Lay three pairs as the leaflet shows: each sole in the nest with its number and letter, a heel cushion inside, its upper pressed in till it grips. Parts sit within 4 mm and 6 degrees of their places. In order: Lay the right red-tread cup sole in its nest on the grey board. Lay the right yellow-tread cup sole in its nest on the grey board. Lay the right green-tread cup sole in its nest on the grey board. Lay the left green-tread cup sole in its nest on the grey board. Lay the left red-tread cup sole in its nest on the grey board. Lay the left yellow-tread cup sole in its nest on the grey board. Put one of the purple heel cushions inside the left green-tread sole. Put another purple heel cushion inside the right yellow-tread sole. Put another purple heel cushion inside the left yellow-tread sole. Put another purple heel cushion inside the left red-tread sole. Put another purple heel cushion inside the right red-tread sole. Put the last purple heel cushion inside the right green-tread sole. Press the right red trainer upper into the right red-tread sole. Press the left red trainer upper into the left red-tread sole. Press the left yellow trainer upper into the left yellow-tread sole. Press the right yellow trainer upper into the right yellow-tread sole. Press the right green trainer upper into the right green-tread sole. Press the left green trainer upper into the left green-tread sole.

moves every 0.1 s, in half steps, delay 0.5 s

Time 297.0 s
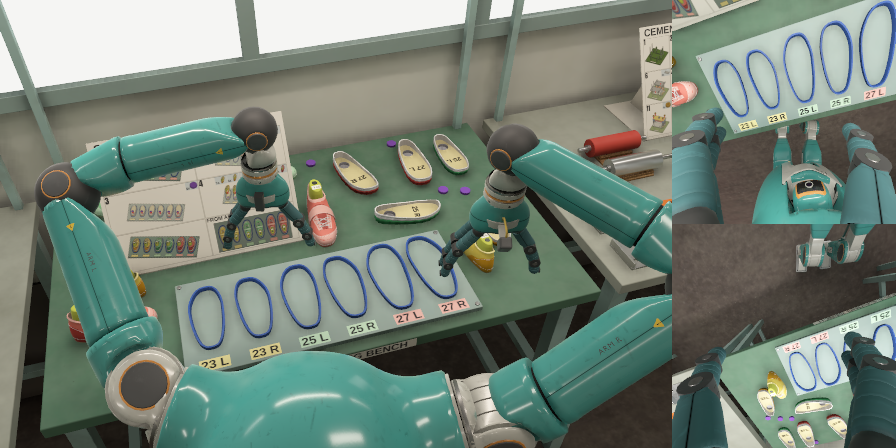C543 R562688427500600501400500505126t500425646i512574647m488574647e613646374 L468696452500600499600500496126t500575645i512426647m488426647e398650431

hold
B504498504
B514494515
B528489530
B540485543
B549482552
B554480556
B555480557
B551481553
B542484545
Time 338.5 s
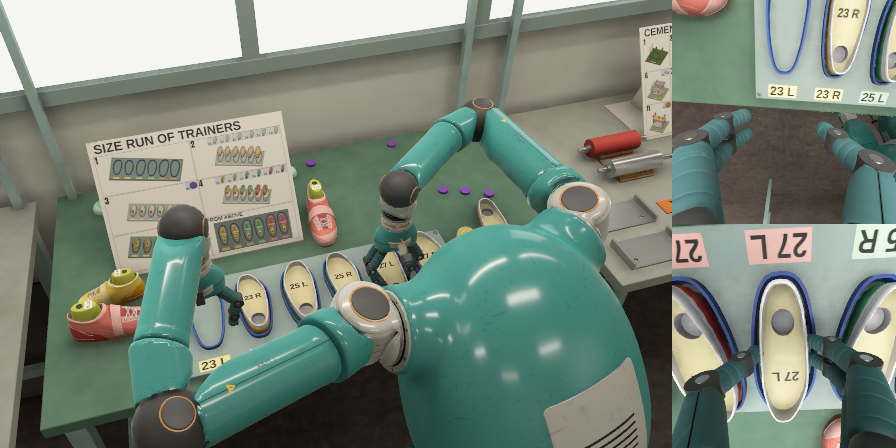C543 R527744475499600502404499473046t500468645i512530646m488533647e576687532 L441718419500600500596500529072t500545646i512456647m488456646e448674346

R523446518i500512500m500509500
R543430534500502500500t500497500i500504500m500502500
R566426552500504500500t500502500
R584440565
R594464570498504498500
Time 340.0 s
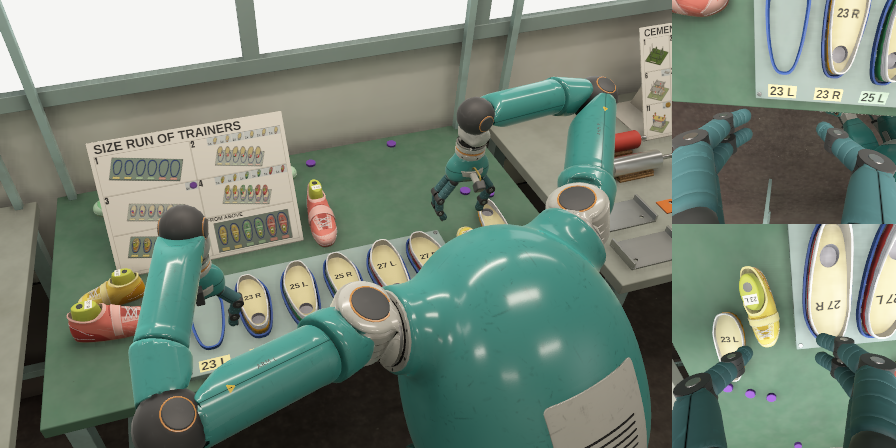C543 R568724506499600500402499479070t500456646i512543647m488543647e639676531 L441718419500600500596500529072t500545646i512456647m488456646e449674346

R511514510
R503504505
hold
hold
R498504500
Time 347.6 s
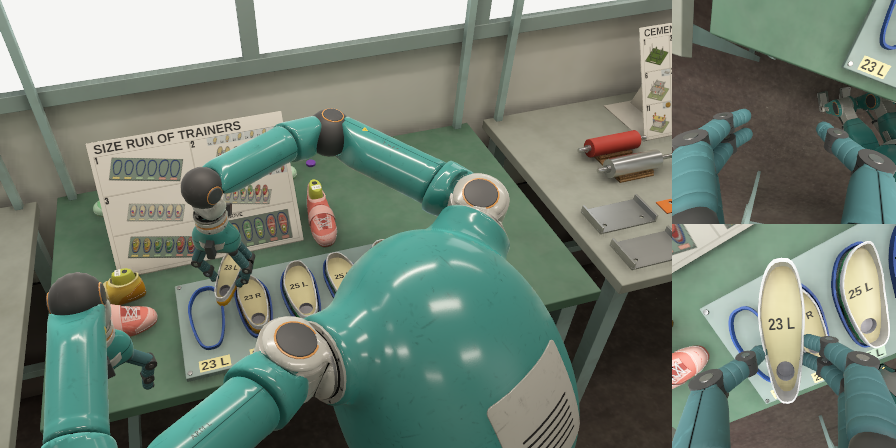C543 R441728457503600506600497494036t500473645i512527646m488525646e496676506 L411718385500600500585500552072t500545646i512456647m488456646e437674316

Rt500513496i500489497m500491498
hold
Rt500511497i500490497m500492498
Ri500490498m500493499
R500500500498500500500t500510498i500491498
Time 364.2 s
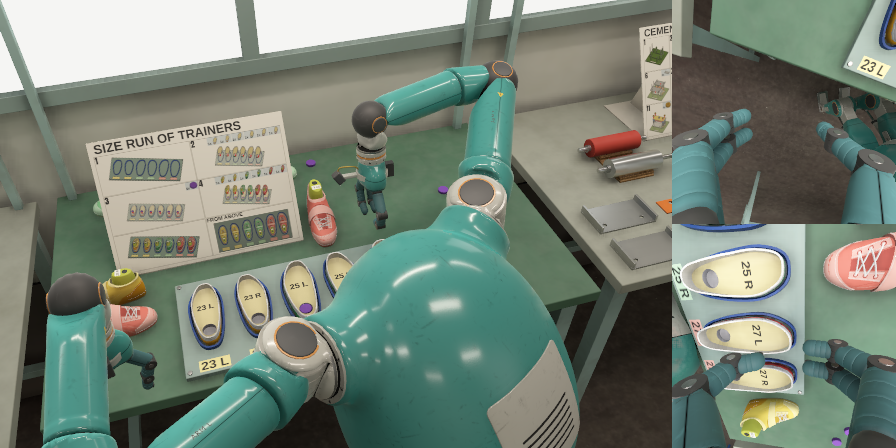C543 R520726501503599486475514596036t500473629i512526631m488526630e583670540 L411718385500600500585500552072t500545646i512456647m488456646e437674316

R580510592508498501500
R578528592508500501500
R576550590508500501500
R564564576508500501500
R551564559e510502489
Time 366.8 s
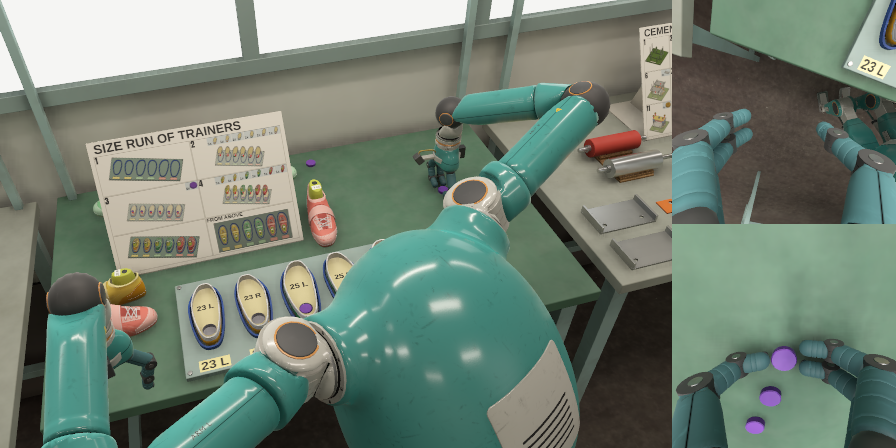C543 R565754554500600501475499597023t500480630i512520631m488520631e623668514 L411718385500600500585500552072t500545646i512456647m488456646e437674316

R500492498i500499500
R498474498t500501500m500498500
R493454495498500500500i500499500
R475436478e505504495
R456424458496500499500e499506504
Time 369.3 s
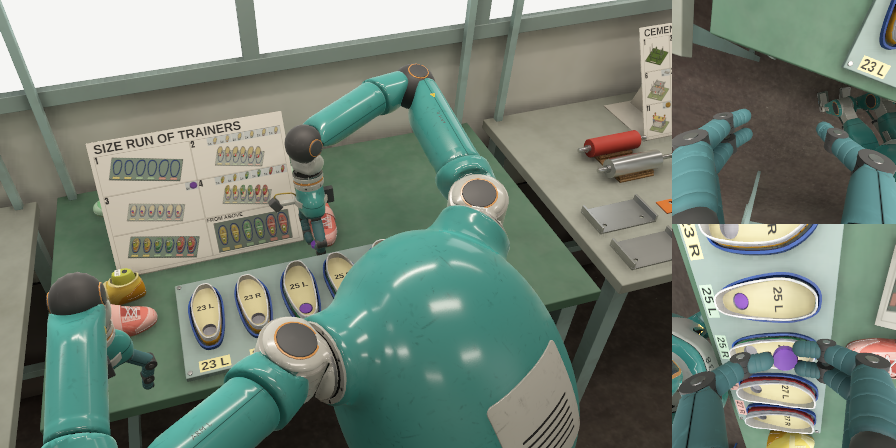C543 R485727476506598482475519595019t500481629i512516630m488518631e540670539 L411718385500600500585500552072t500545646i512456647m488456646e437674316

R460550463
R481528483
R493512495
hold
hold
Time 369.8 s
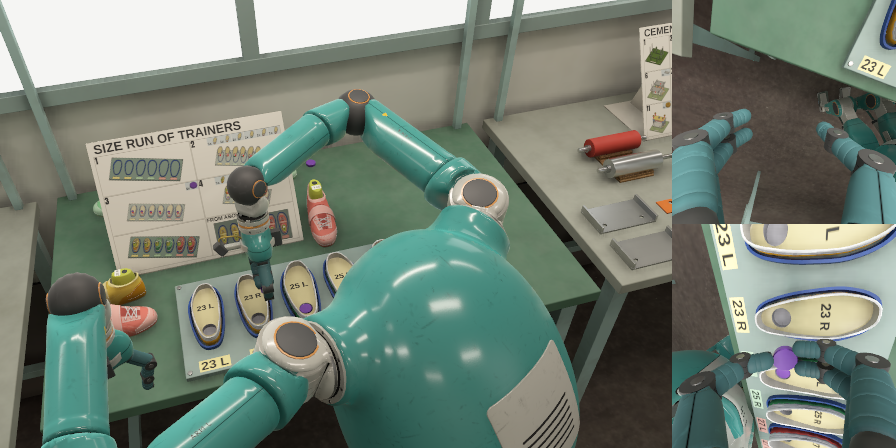C543 R461735453507597476475525594019t500481629i512516630m488518631e510675522 L411718385500600500585500552072t500545646i512456647m488456646e437674316

hold
hold
R500502498
R500504498500498500500
R502508498
R502510498
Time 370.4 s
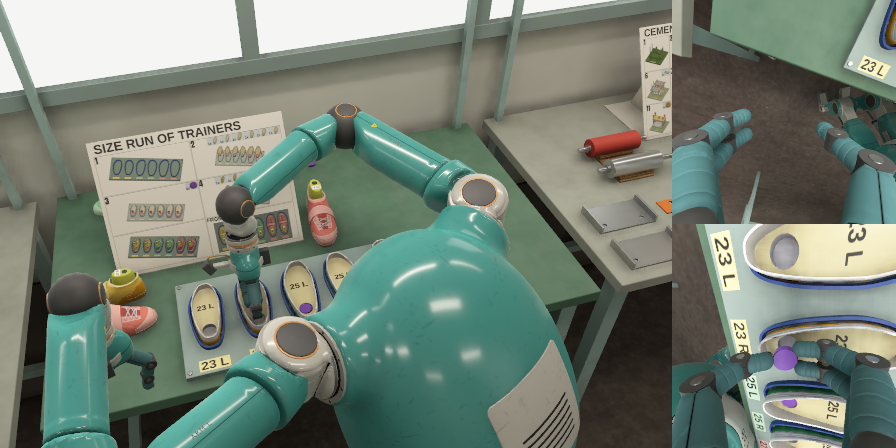C543 R457741449507597475475526593019t500481629i512516630m488518631e504680518 L411718385500600500585500552072t500545646i512456647m488456646e437674316

R500514498e500500500
R500516498
R500516500
R500514500
R500508500
Ri500500501
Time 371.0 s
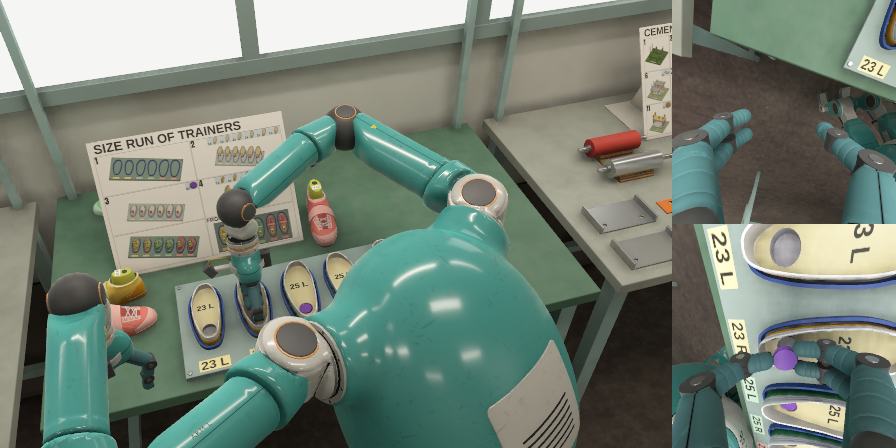C543 R457743449507597475474526593019t500481629i512516630m488518631e504681518 L411718385500600500585500552072t500545646i512456647m488456646e437674316

R500500500t500501500i500500501m500499500
R500498500t500499500i500501500m500501500
R500490500t500498500i500502499m500502500
R500480502t500496500i500504499m500504500
R509454508500498500500
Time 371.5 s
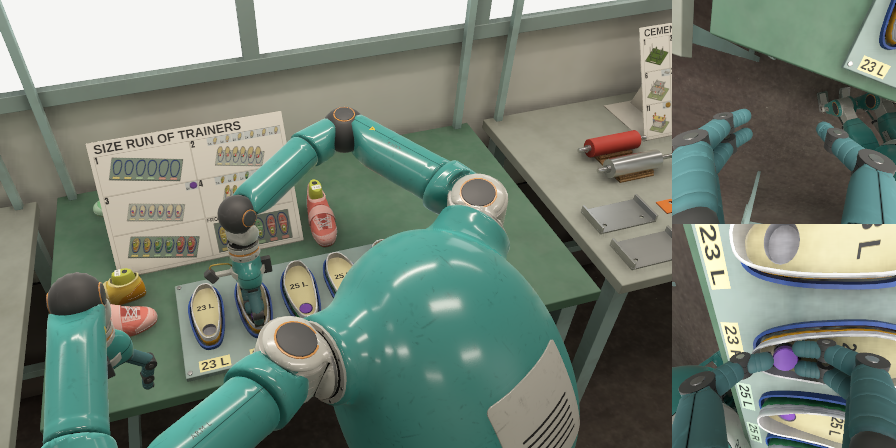C543 R457746449507597475474526593019t500481629i512516630m488518631e503682518 L411718385500600500585500552072t500545646i512456647m488456646e437674316

R521432518500496498500t500497500i500504501m500503500
R546424538502490498500t500495500i500506501m500505500
R569432560504484501500
R584454577506480501500i500504500e580472556
R589480588506478499500e592482558
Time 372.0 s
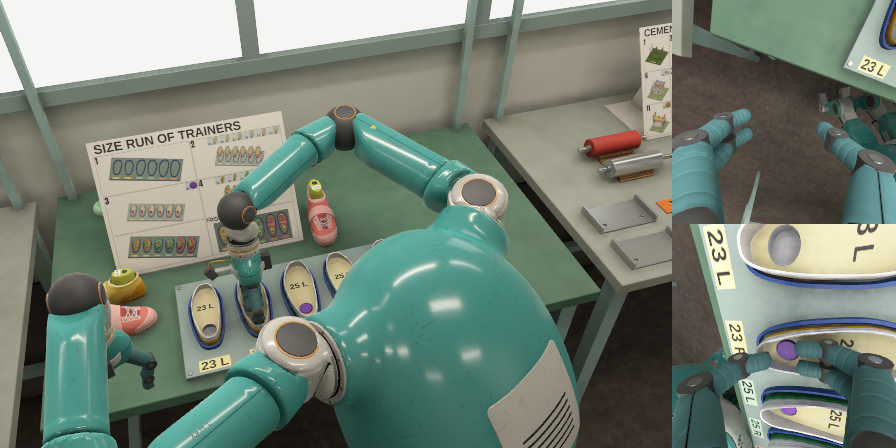C543 R457743449507597475474526593024t500478629i512519630m488520631e504681518 L411718385500600500585500552072t500545646i512456647m488456646e437674316

R586494593506476499500
R579498596506476499500
R571500597506476499500
R563502598506476501500
R552502600506476501500
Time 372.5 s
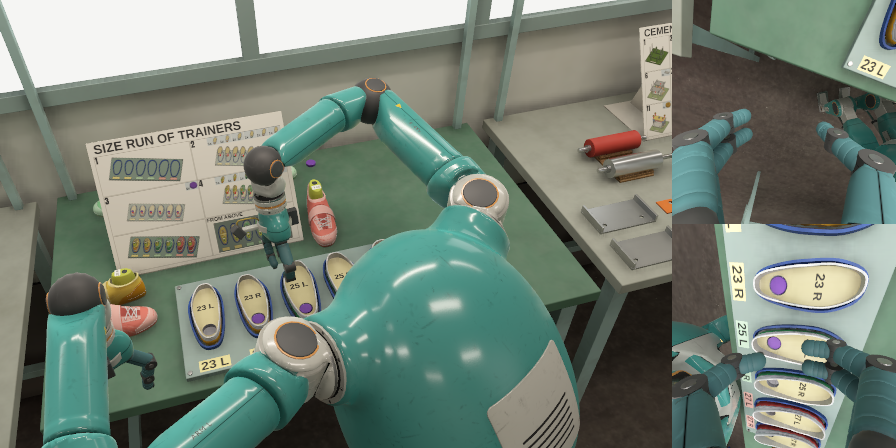C543 R474727464509598480462522590035t500473629i512525631m488526631e518672528 L412718385500600500585500552072t500545646i512456647m488456646e437674316

R544500601506476501500e585500514
R533500603506476501500
R527500604506476501500
R519502607506476503500
R510500607506476503500
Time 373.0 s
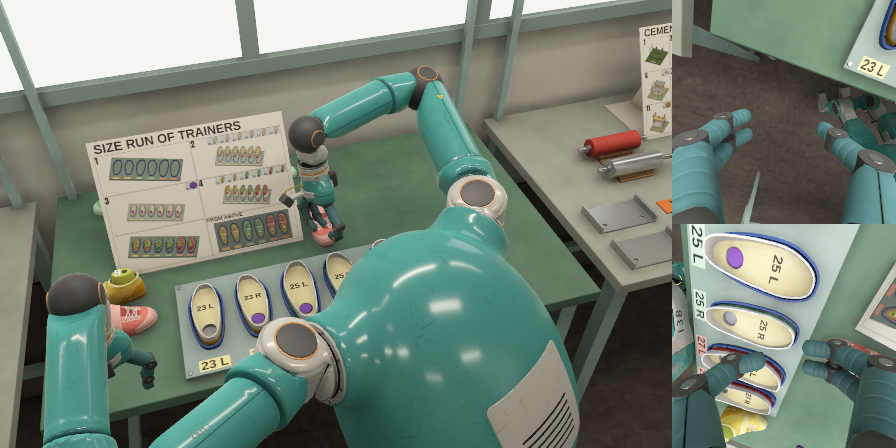C543 R494726491511599487442517580035t500473629i512526630m488526631e545673541 L411718385500600500585500552072t500545646i512456647m488456646e437674316

R500500608506476503500
R492500610506476503500
R483502613507476505500e502502500
R475502613507476505500
R467502614505476505500
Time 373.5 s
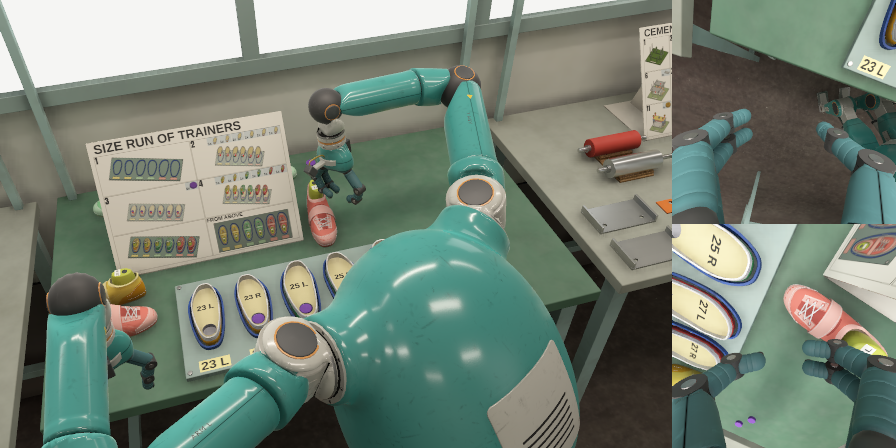C543 R502726520511599495426512566036t500473629i512526630m488526631e565674543 L411718385500600500585500552072t500545646i512456647m488456646e437674316

R459508615505476505500
R448526617505476505500
R442546614505476505500e427524500
R443562600505480505500
R450564581505484505500
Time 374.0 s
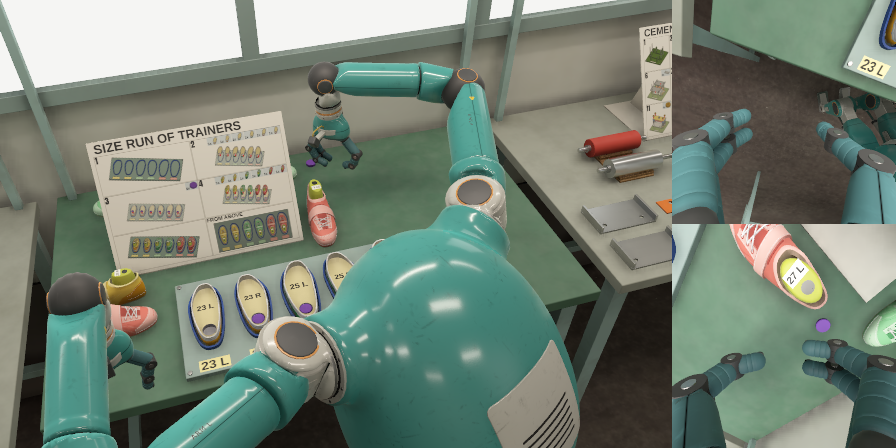C543 R498726551508600501413506548036t500473629i512526630m488526631e568676543 L412717385500600500585500552072t500545646i512456647m488456646e437674316

R465550549504490503500
R482528523504494503500
R490512509
hold
hold
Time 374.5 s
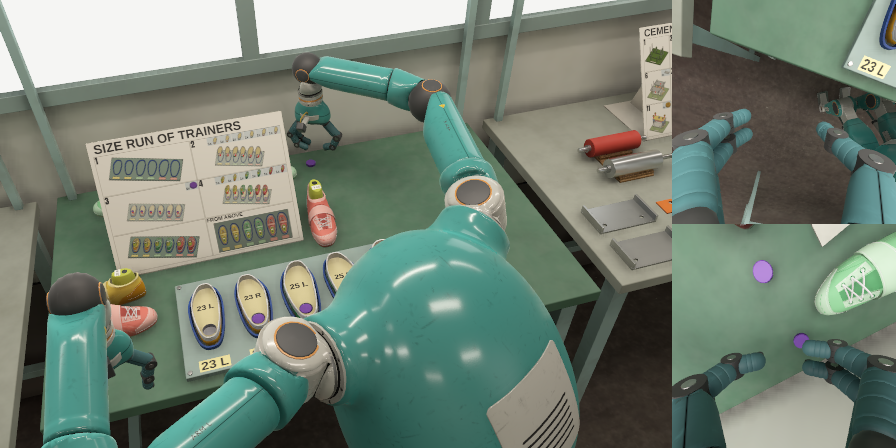C543 R484737580504600505405502530036t500473629i512526630m488526631e550682544 L411718385500600500585500552072t500545646i512456647m488456646e437674316

hold
R498502498
R498506498
R501514496
R501524496
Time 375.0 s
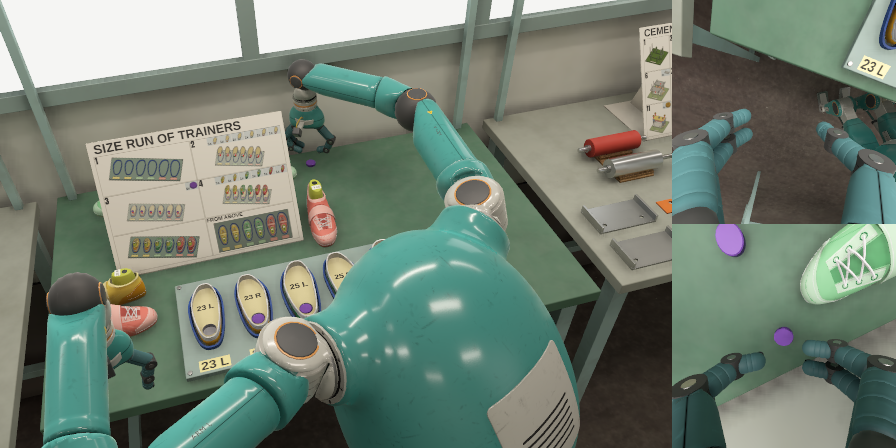C543 R481742586502600507403500526036t500473629i512526630m488526631e543687542 L411718385500600500585500552072t500545646i512456647m488456646e437674316

R500532498
R498536498
R498534498
R500528500t500506500i500496500m500495499
R500518500t500513500i500488500m500487499
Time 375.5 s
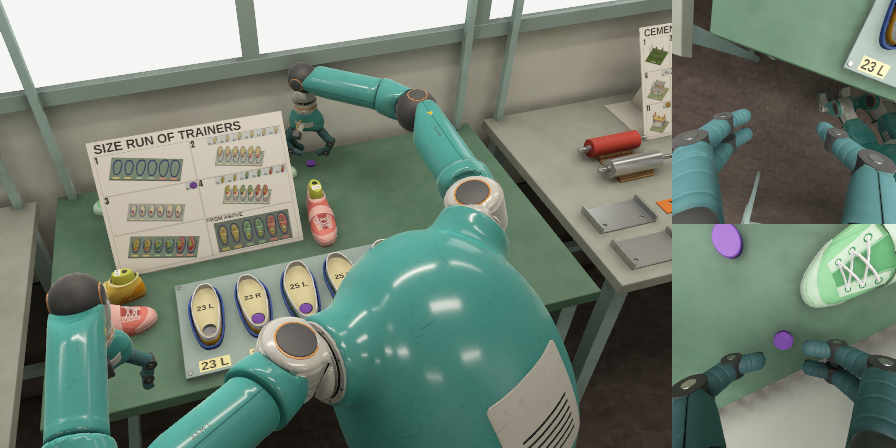C543 R481745585502600507403500526036t500473629i512526630m488526631e543687543 L411718385500600500585500552072t500545646i512456647m488456646e437674316

Rm500488500
R504506501t500500499i500500501m500500499
R504506501t500498499i500503500m500502499
Rm500501498
Rt500502500i500500501m500498500
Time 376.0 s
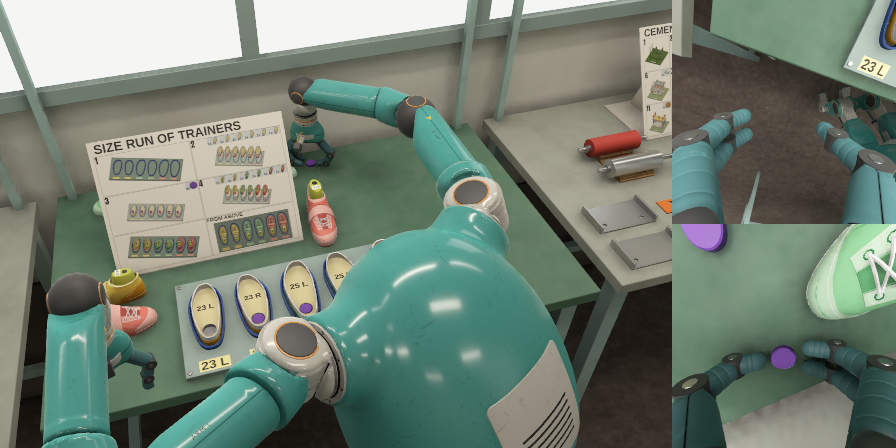C543 R480753585502600507403500526031t500476629i512524630m488524631e544692543 L411718385500600500585500552072t500545646i512456647m488456646e437674316

R502502502m500498500
R502496502t500501500
R502484500t500501500
R505468497m500498499
R511448482500504500500e524468504
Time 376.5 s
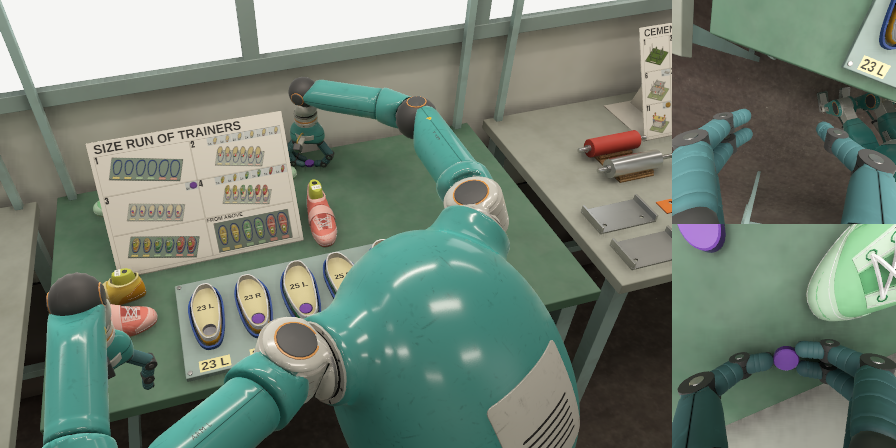C543 R480753585502600507403500526021t500481629i512519629m488520630e544692543 L412718385500600500585500552072t500545646i512456647m488456646e437674316

R521432461498506498500e538456504
R535422435498510498500m500499500
R545422412496514497500t500502499
R550432397497518495500
R549440389497518495500i500499500m500498500
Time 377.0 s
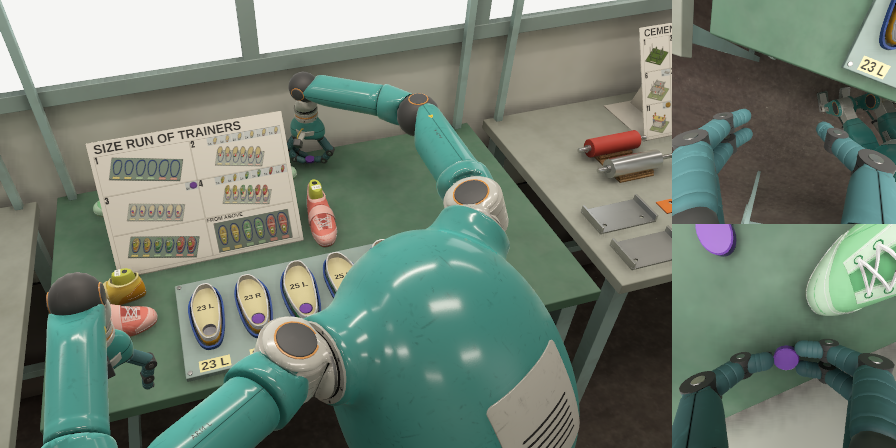C543 R481748584502600507404500527020t500481629i512519630m488519630e545691543 L411718385500600500585500552072t500545646i512456647m488456646e437674316

R543456388495518495500e550470494
R537474391495518495500
R530488393495520495500
R522494394495520495500
R516498395493520495500
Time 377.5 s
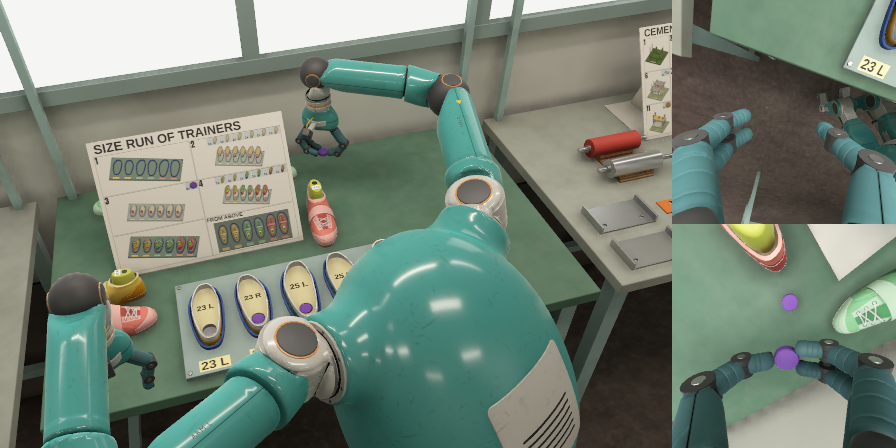C543 R492729562505600506408502538020t500482629i512519630m488519630e560679544 L412718385500600500585500552072t500545646i512456647m488456646e437674316

R509500398492518497500m500497499
R500500403494518497500
R494500404494518497500e464488498
R487500407494520497500
R483500410494520497500
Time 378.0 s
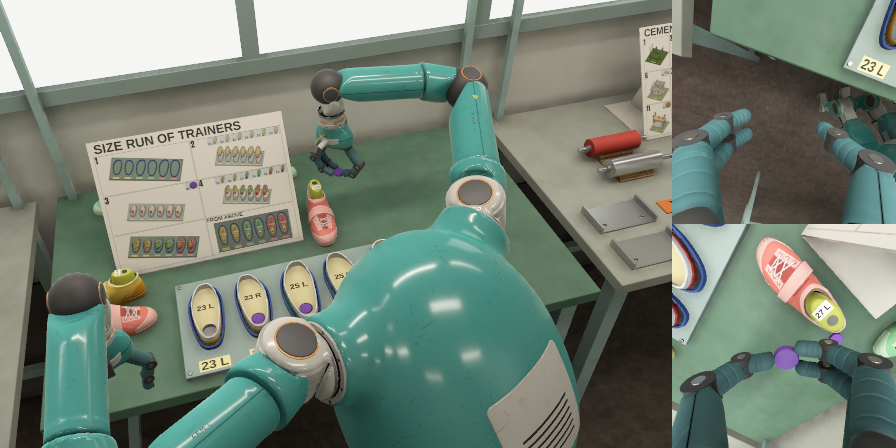C543 R501723533509600501416507554019t500482629i512518630m488519631e569674543 L411717385500600500585500552072t500545646i512456647m488456646e437674316

R474500413494518497500
R467500415494518497500
R461500416494520497500
R455500419496520499500
R446500422496518499500e419488472
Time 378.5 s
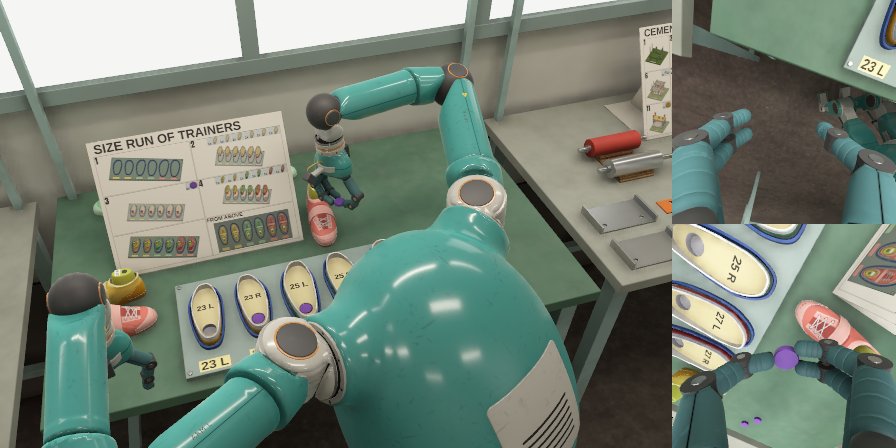C543 R500724506512599495427512567019t500482629i512518630m488518631e561672543 L411718385500600500585500552072t500545646i512456647m488456646e437674316

R440500425494518499500
R433500426494518499500
R427502429494518499500
R420502432496518499500
R414502433496520499500
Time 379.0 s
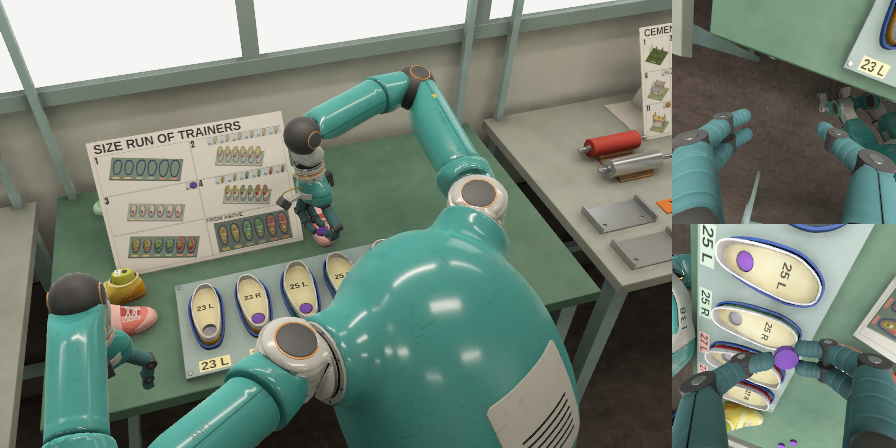C543 R490724483512599489440516578019t500482629i512518630m488518631e541671539 L411718385500600500585500552072t500545646i512456647m488456646e437674316

R407506436496520501500e427502439
R401514439494518501500e428510433
R394534442494518501500e427524427
R394554446496518501500e431536426
R408562456498514502500e446540432
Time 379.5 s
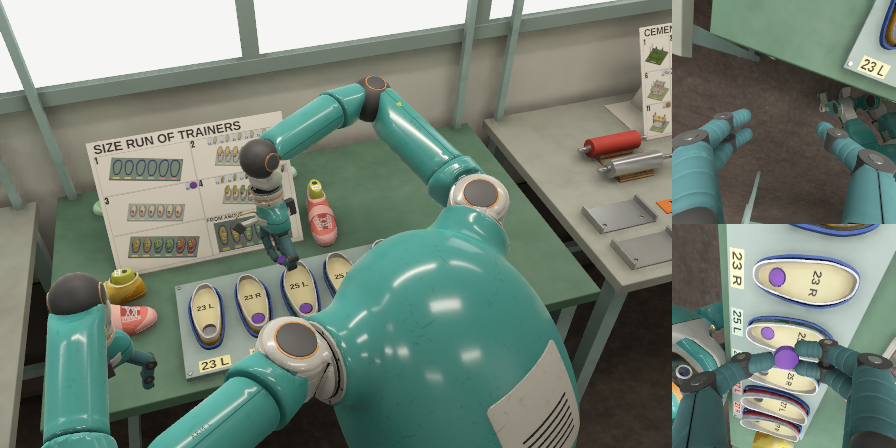C543 R470724463512598483455521587019t500482629i512518630m488518631e517670527 L411718385500600500585500552072t500545646i512456647m488456646e437674316

R428562468498510502500
R454544482497506504500
R477524494
R492508499500502502500
hold
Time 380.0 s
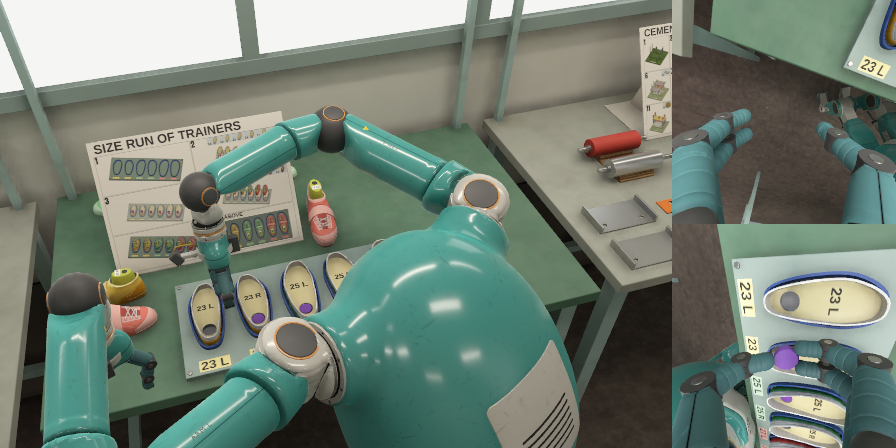C543 R442732446509597477470525592019t500482629i512518630m488518631e497675508 L411717385500600500585500552072t500545646i512456647m488456646e437674316

R500500500
hold
hold
R500500500
R500502498
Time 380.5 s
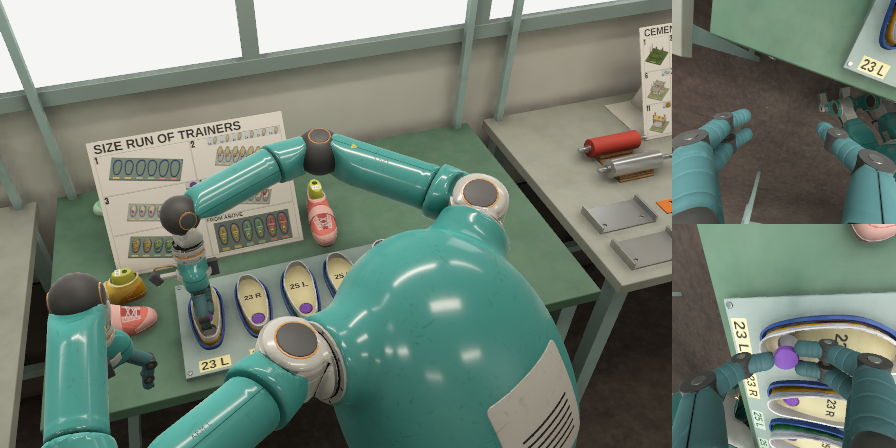C543 R433741442507597475474526593019t500482629i512518630m488518631e491682499 L411718385500600500585500552072t500545646i512456647m488456646e437674316

R501508496
R501512496
R500514498
R500518500
R500518500
R500514500
hold
R500502500t500501500m500498499
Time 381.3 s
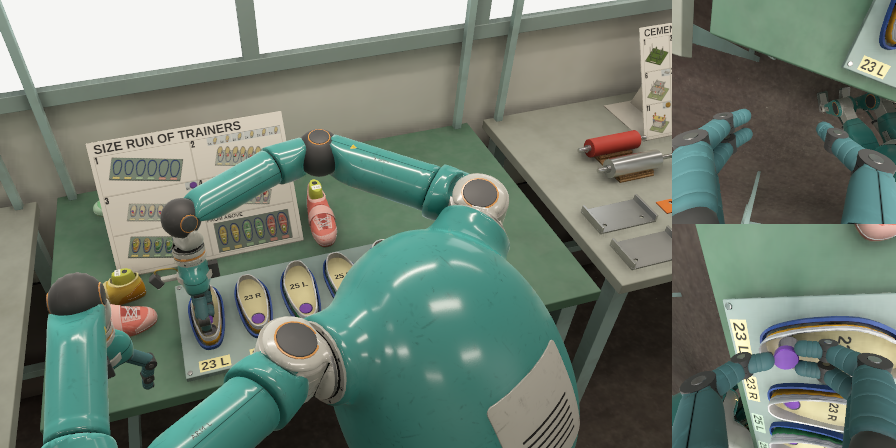C543 R433742442507597475474526593019t500482629i512518630m488518631e491683498 L411718385500600500585500552072t500545646i512456647m488456646e437674316

Rm500499500
R500498500t500499500i500501500m500501500
R500494500t500498500i500503500m500502500
R502486500t500496500i500504500m500504500
R503466505m500503500
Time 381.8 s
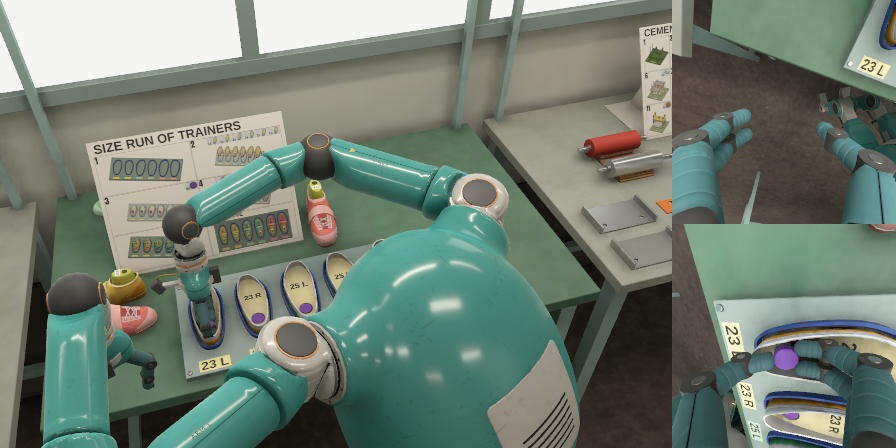C543 R433746442507597475474526593019t500482629i512518630m488518631e490685498 L411718385500600500585500552072t500545646i512456647m488456646e437674316

R508446512500502500500t500496500i500503500m500503500
R522428526502506500500t500495500i500505500m500505500e523452530
R536418540504510501500t500495500e535440542
R551412561504514501500e555440562
R560410577506518501500e566442568
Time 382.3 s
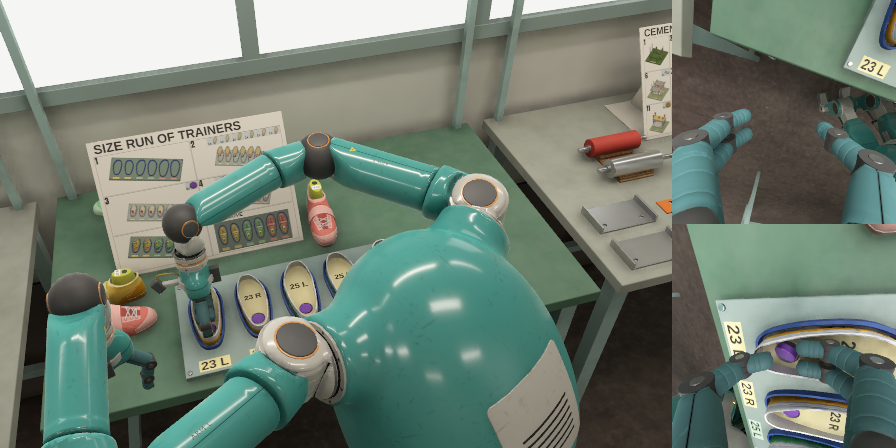C543 R433744442507597475474526593023t500480629i512520630m488520631e491684499 L411718385500600500585500552072t500545646i512456647m488456646e437674316

R565412586506520499500e576442565
R564412588506520499500e580446558
R562418591506520499500
R559426593506520499500
R555446594507518497500
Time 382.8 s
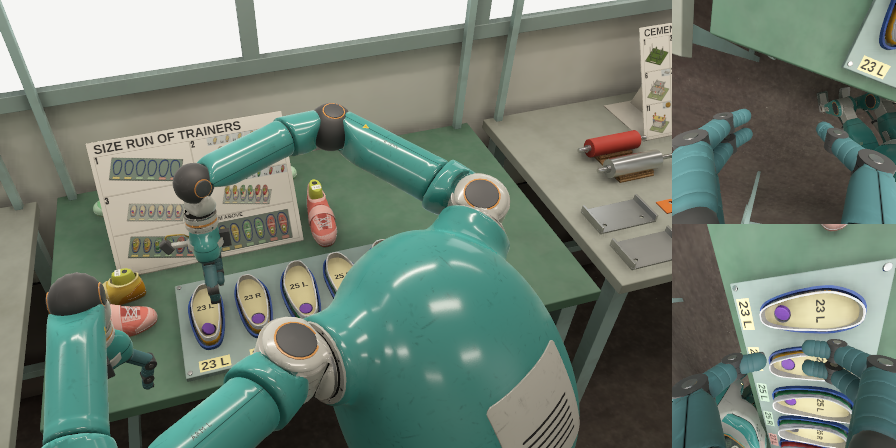C543 R441725451504597477481523595035t500474629i512526630m488526631e499671509 L411718385500600500585500552072t500545646i512456647m488456646e437674316

R551466596509518497500
R549486595509520497500
R547496597507520497500e572498530
R542500600506520499500
R540500600506520499500
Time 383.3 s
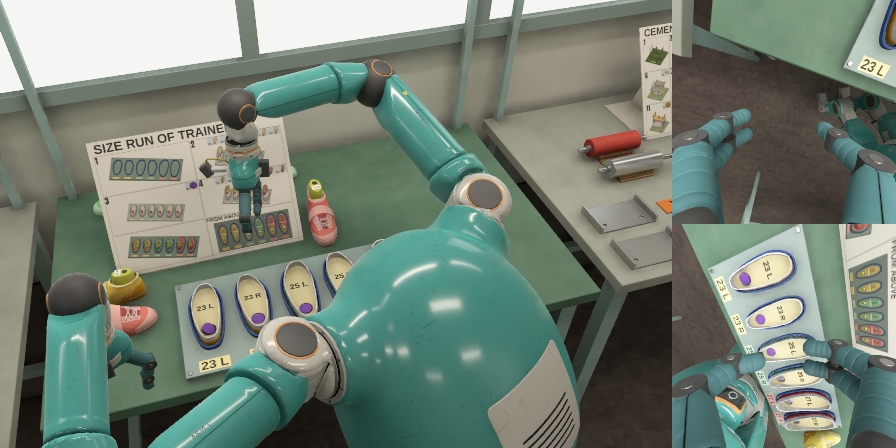C543 R458702476499598482500518598036t500473629i512526630m488526631e521658525 L411718385500600500585500552072t500545646i512456647m488456646e437674316

R538502602507520497500
R533500603509520497500
R529500604509520497500
R527500606507520497500
R523500605507518497500e522502504
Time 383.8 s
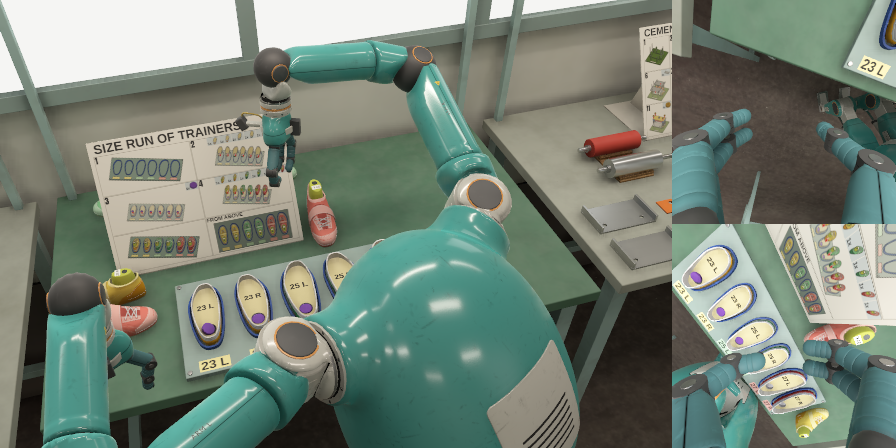C543 R471697503497599489518512598036t500473629i512526630m488526631e541657534 L411718385500600500585500552072t500545646i512456647m488456646e437674316

R519502603507518497500e514502502
R515506592507516497500e506502501
R511518577507514497500e504508503
R508536550504510499500
R504556527502506498500
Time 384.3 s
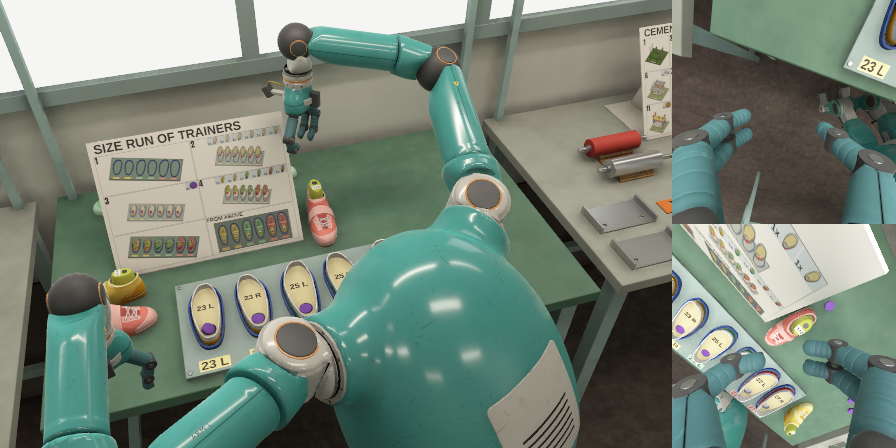C543 R480697531498600495537506593036t500473629i512526630m488526631e553660538 L411718385500600500585500552072t500545646i512456647m488456646e437674316

R502574512
R500584502
R500588498
R500588498
R500588500e507526507
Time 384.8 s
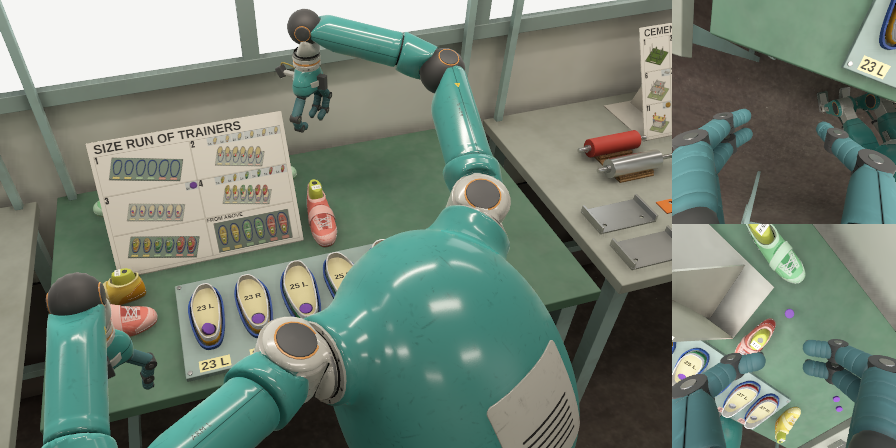C543 R485701554500600499550501587036t500473629i512526630m488526631e555662539 L411718385500600500585500552072t500545646i512456647m488456646e437674316

R500584500
R500574498
R502560498
R500538500
R500518500
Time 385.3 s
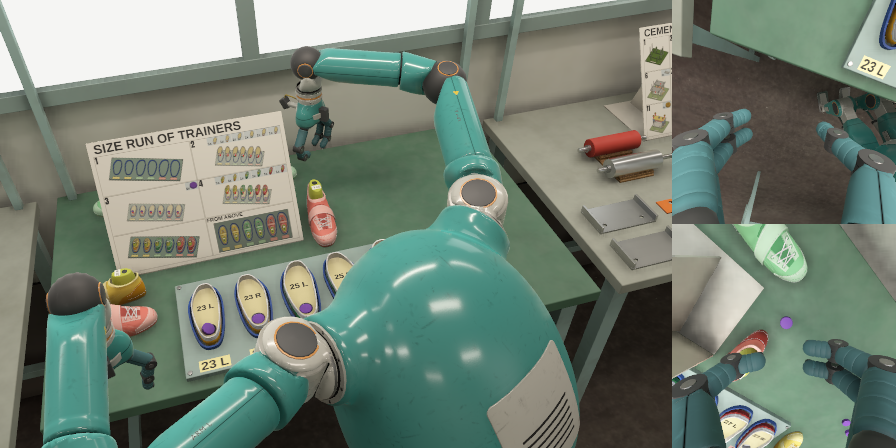C543 R485724555501600500551500586036t500473629i512526630m488526631e557671542 L411718385500600500585500552072t500545646i512456647m488456646e437674316

R500506500
hold
hold
hold
R500500502
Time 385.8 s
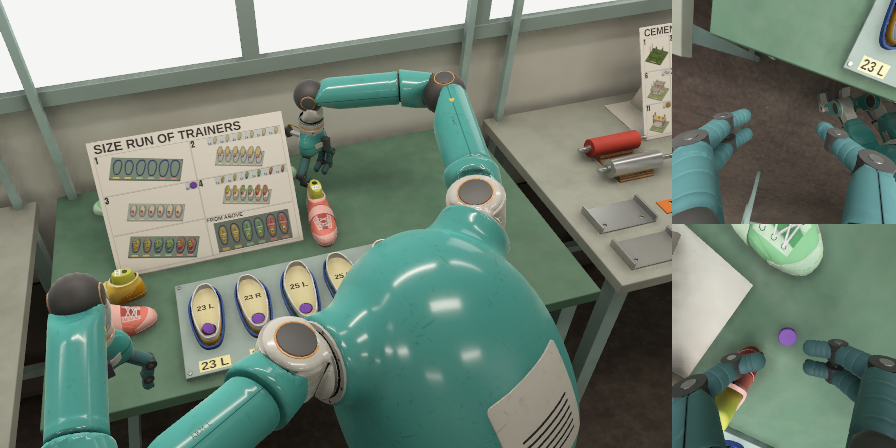C543 R485742555501600500551500586036t500473629i512526630m488526631e558678544 L411718385500600500585500552072t500545646i512456647m488456646e437674316

R499504506
R501514506500500502500
R501524506
R499532504
R500536502
R500534500
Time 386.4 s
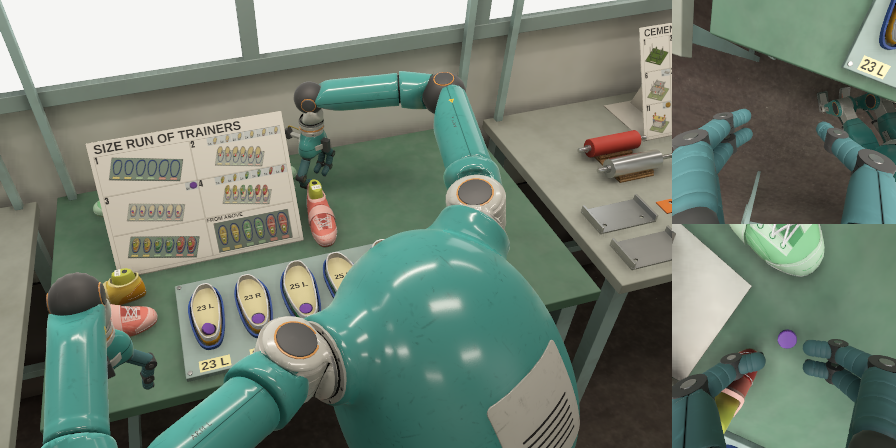C543 R485743556500600500551500586036t500473629i512526630m488526631e558678544 L411718385500600500585500552072t500545646i512456647m488456646e437674316

R500526498t500506500i500496500m500495499
R500516498t500513500i500488500m500487499
R500508500
Rt500499500i500501500m500500499
Rt500497499i500502499m500502499
